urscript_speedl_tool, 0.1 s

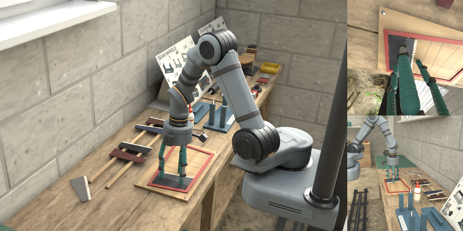R 29 825 1174, -3 100 -7, -53 5 84, 71. Base. Camera 855, 1 45 89, 100 -3 0

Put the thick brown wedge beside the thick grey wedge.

speedl(in_tool([-0.001, 0.002, -0.035, 0.00, 0.00, 0.00]), a=5)
rq_move(113)
set_base([0.000, 0.000, 0.00])
